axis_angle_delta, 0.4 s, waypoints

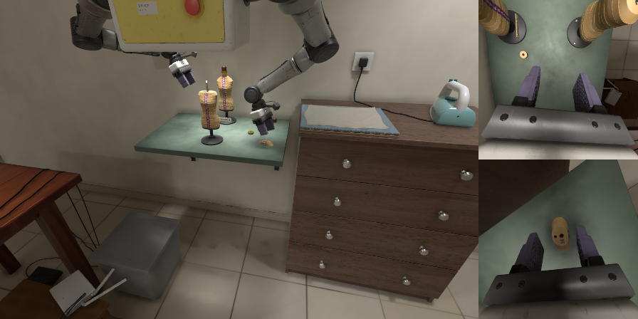R 363 -169 893, -15 -39 -91, -93 36 0, 52. L 452 239 1074, -5 -48 -87, -99 11 0, 52. Base. Camera -642 -305 1340, 83 23 -51, 25 -97 -3

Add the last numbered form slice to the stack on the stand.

right position: 0.0 -0.4 -1.6; rotation: 0.31 -0.95 -0.01 0.2
left position: 0.0 0.0 0.0
base: 0.0 0.0 0.0
